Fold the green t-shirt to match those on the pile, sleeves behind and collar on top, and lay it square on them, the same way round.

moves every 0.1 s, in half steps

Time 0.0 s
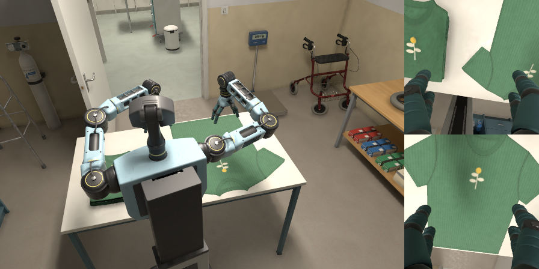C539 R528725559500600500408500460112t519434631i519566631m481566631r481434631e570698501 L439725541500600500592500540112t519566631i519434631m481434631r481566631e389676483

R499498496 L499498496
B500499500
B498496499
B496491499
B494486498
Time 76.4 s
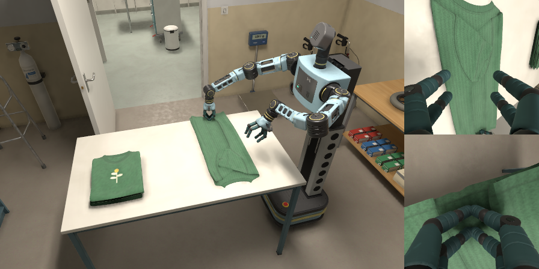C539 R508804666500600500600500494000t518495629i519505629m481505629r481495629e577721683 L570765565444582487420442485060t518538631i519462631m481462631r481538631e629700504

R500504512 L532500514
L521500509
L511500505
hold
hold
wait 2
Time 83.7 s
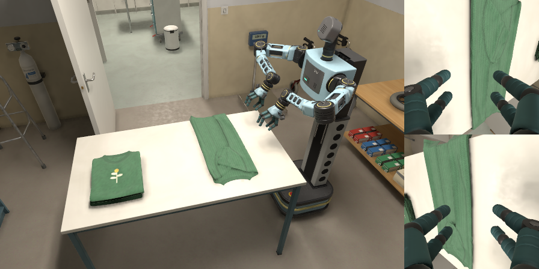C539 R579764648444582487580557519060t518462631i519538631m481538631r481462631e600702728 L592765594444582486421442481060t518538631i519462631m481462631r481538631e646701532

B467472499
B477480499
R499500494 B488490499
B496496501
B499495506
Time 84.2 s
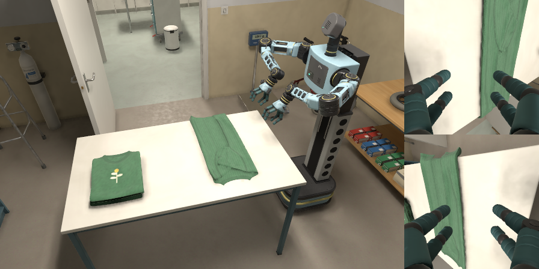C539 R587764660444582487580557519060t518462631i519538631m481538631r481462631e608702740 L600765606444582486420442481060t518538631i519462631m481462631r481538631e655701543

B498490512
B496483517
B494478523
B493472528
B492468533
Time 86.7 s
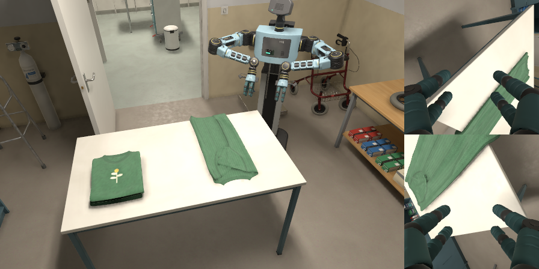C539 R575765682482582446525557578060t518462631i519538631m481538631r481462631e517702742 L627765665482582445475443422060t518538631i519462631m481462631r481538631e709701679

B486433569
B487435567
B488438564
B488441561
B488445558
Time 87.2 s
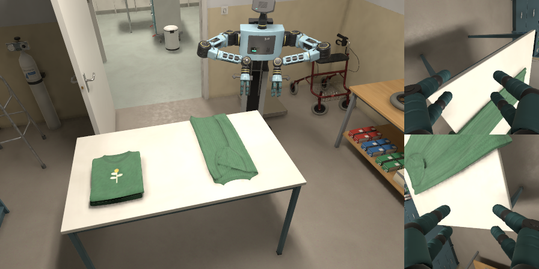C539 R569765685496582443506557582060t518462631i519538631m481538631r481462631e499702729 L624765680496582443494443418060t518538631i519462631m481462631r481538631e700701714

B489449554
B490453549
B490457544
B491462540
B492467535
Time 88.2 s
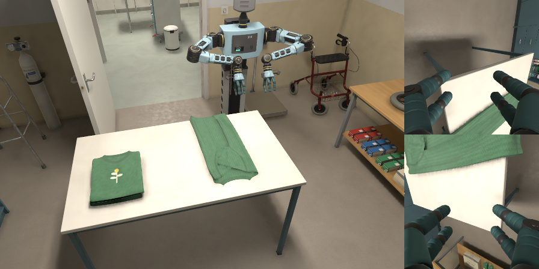C539 R562765686511582444485557581060t518462631i519538631m481538631r481462631e483702711 L616765696511582444515443420060t518538631i519462631m481462631r481538631e682701748

B499496503
B498493500
B496484500
B494472500
B492463500
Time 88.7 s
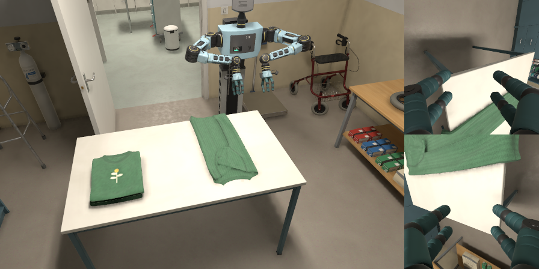C539 R558764686510582444484557581060t518462631i519538631m481538631r481462631e476702711 L612765697511582444516443420060t518538631i519462631m481462631r481538631e675701749

B490454500
B488447501
B487441501
B486438500
B485435500
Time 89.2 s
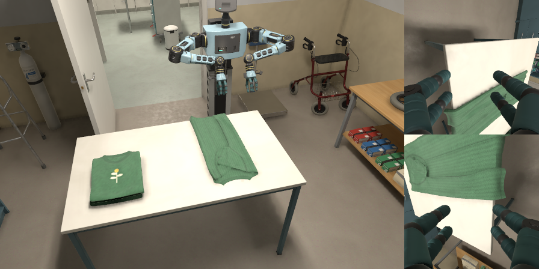C539 R528765687511582444484557581060t518462631i519538631m481538631r481462631e448702711 L582765697511582444516443420060t518538631i519462631m481462631r481538631e646701749

B484434500
B485434501
B486437500
B487440500
B487446500
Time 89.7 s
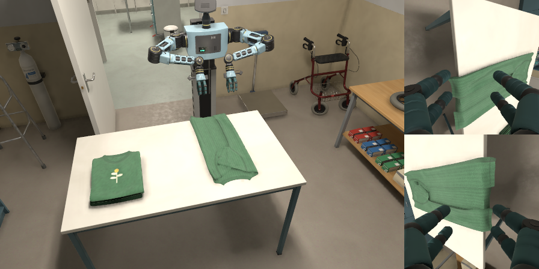C539 R493765688511582444484557581060t518462631i519538631m481538631r481462631e413702712 L547765698511582444516443420060t518538631i519462631m481462631r481538631e612701750

B489453501
B491461500
B493470500
B495480500
B498490500
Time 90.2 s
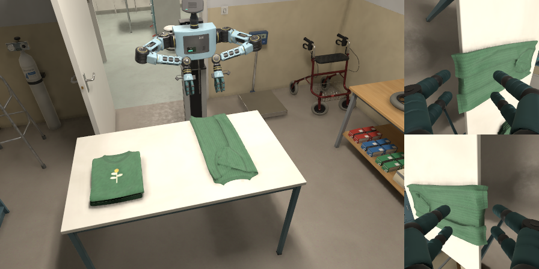C539 R473765688511582444484557581060t518462631i519538631m481538631r481462631e394702712 L527765698512582444516443420060t518538631i519462631m481462631r481538631e592701751

hold
hold
hold
hold
hold
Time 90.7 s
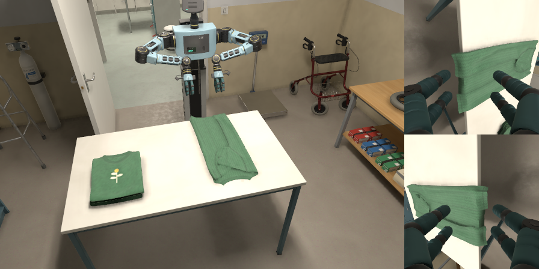C539 R473765688511582444484557581060t518462631i519538631m481538631r481462631e393702712 L527765698511582444516443420060t518538631i519462631m481462631r481538631e591701751

R498504504490500497500i500501500m500501500r500499500
R501510504480498495500t500498500i500502500m500502500r500498500
R503518504472498494500
R505524505470498494500t500497500i500503500m500503500r500497500
R505532505471498492500
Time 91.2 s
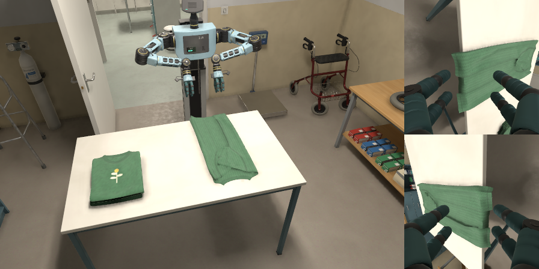C539 R474767688513574434485567573063t518460631i519539631m481539631r481460631e394705712 L527765698511582444516443420060t518538631i519462631m481462631r481538631e591701751

R505538505471498492500t500497500i500504500m500504500r500497500
R507546505469498492500i500503500m500503500
R507554507469498492500t500497500i500504500m500504500r500496500
R507560507469498494500r500497500
R507564505470498494500t500497500i500503500r500497500
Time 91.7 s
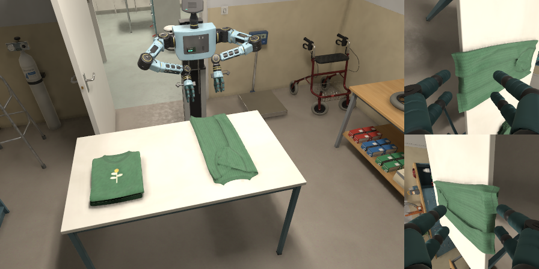C539 R475776688517558420488582557071t518456631i519544631m481544631r481456631e399714711 L527765698511582444516443420060t518538631i519462631m481462631r481538631e591701751

R508568503471498492500m500502500
R506570503471498492500i500501500m500501500
R504570501469498492500
R504570499469498492500e527574522
R505570493471498492500e520578531
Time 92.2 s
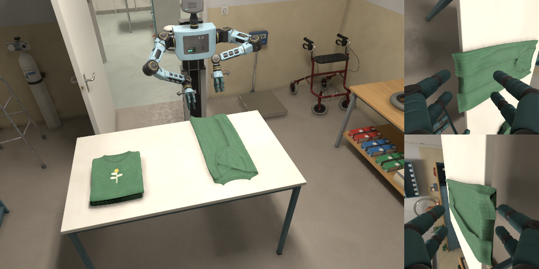C539 R477790688521538410492592537075t518455631i519545631m481545631r481455631e406728713 L527765698511582444516443420060t518538631i519462631m481462631r481538631e591701751

R504568484470498494500e518576537
R505564474470498494500e524566533
R506560469472498494500e526560534
R508552469480498495500e520550531
R506542470e515536522
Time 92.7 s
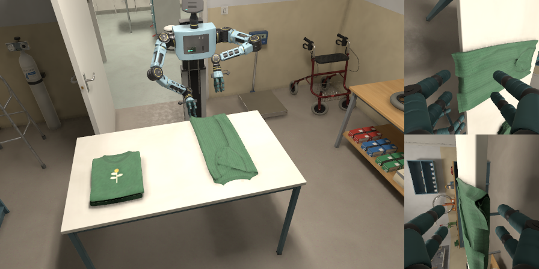C539 R478803682523519405496598518075t518455631i519545631m481545631r481455631e411742720 L527765698511582444516443420060t518538631i519462631m481462631r481538631e591701751

R503530476
R502522482
hold
R501506496
hold
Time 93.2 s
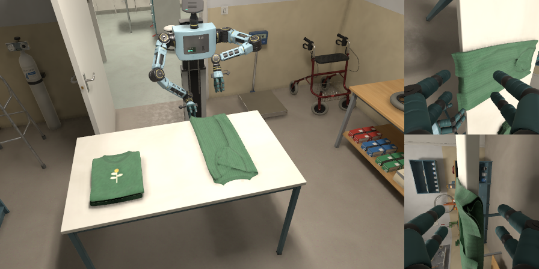C539 R479808679524517404496599517075t518455631i519545631m481545631r481455631e412745721 L527765698511582444516443420060t518538631i519462631m481462631r481538631e591701751

hold
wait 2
L497502506502502502500
L490510515507506507500
L478520527516512516500
L462528544523518529500
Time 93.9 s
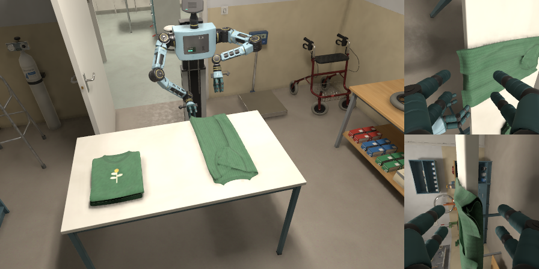C539 R479808679523517404496598517075t518455631i519545631m481545631r481455631e412745721 L525767701505585448516448416060t518538631i519462631m481462631r481538631e592701752

L446530560529524542500
L430522574531530556500
L417506584531534571500
L407480585525532586500
L404448574514530597500e543538588
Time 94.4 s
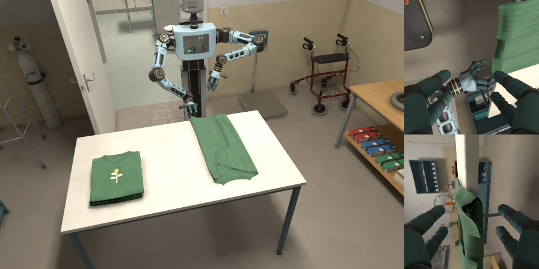C539 R479808679523517404496598517075t518455631i519545631m481545631r481455631e412745721 L508769717457585470514473405060t518538631i519462631m481462631r481538631e599706762

L392432555494536598500e527552572
L385426532466544592500e512566550
L388426510441538587500e494580530
L407422484421522583500e489588527
L440422462410494575500e480594530
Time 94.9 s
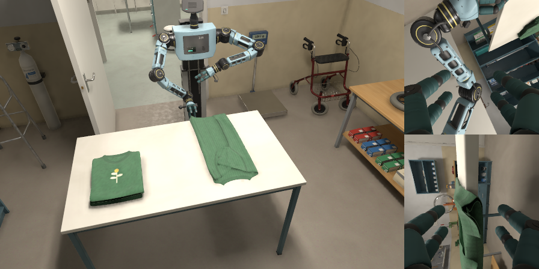C539 R479808679523518404496598517075t518455631i519545631m481545631r481455631e412745721 L486753721411534471511452413060t518538631i519462631m481462631r481538631e602719772

L475432442406468561500e473600537
L507452430406442544500e464604542
L538478424414420523500e455606549
L570508424429402503500e452602558
L599540434448390483500e449594568
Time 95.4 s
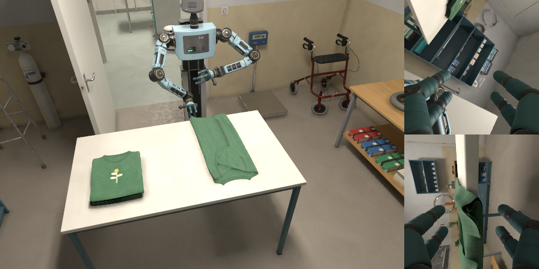C539 R479808679523518404496598517075t518455631i519545631m481545631r481455631e412744721 L491745705431484429551420468060t518538631i519462631m481462631r481538631e595739780

L619570453466386467500e448584576
L630594474486388454500e447572580
L631608499503394446500e449560580
L624614520517404442500e452548577
L612610536527418443500e455538571
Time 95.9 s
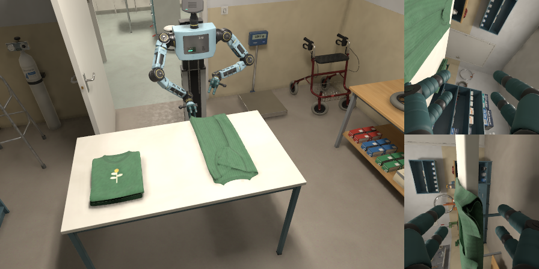C539 R479808679523517404496598517075t518455631i519545631m481545631r481455631e412745721 L518764701491492401529404505060t518538631i519462631m481462631r481538631e586753796

L597600547533432448500e462528564
L579582548532446456500e467520552
L557562542526460467500e475514539
L536540531519474478500e483510524
L518522516e490506513
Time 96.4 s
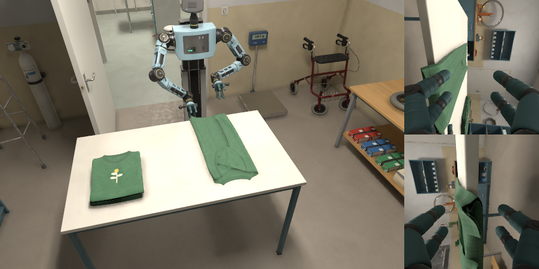C539 R479808679523517404496598517075t518455631i519545631m481545631r481455631e413745721 L532779709522508403503400492060t518538631i519462631m481462631r481538631e580756806

hold
hold
hold
hold
L498504498
L495512493t500501500i500498500m500498500r500502500
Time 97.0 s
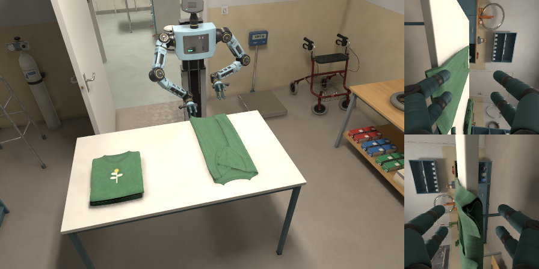C539 R479808679523517404496598517075t518455631i519545631m481545631r481455631e413745721 L533780709524509403502400491060t518538631i519462631m481462631r481538631e579757806

L492526483502500500500
L487538476t500503500i500497500m500497500r500503500
L484548468504500501500
L483556462506500501500t500503500i500497500m500497500r500503500
L481564457
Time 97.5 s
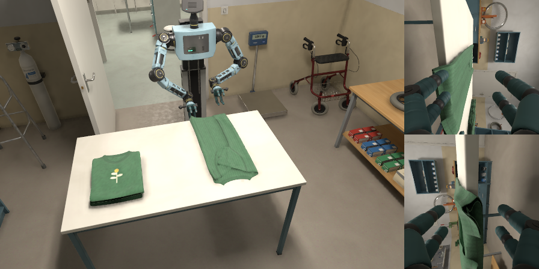C539 R479808679523518404496598517075t518455631i519545631m481545631r481455631e413745721 L530789702524511404503401489067t518542631i519459631m481459631r481541631e574761803

L479568455508502501500t500503500i500497500m500497500r500503500
L479568455
L479566455508502501500t500503500i500497500m500497500r500503500
L483558460506500503500
L484552466506500503500i500498500m500498500r500502500
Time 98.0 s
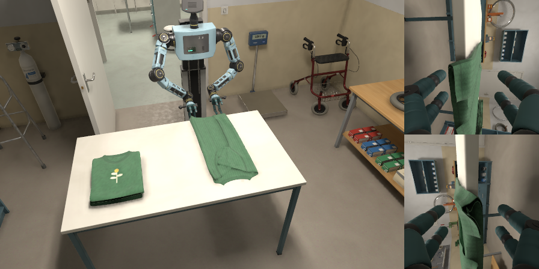C539 R479808679523518404496598517075t518455631i519545631m481545631r481455631e412745721 L526803693524515404503401486073t518545631i519456631m481456631r481544631e566765795

L487540474
L490528483504500501500
L495516491
hold
hold
